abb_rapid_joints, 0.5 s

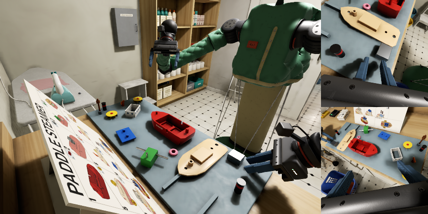R joints 47 39 -31 121 -121 84 12, 774 -147 1117, 54 48 -69, 67 -75 0, 110. L joints 39 51 -31 95 -88 75 -46, 832 346 935, 22 -65 -73, -94 -33 0, 29. Torso joints 684. Camera 1235 442 1300, -53 -70 -48, -80 60 1
T_ROB_R: MoveAbsJ [47.1,38.6,-30.5,120.6,-120.6,83.7,12.3], vmax, fine, tool0;
T_ROB_R: g_MoveTo 110.0;
T_ROB_L: MoveAbsJ [39.0,50.6,-30.9,95.1,-88.5,75.1,-46.4], vmax, fine, tool0;
T_ROB_L: g_MoveTo 28.5;
Set_torso [684.1];

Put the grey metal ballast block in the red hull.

T_ROB_L: MoveAbsJ [42.3,50.5,-31.4,93.9,-84.5,81.3,-52.1], vmax, fine, tool0;
T_ROB_L: g_MoveTo 51.5;
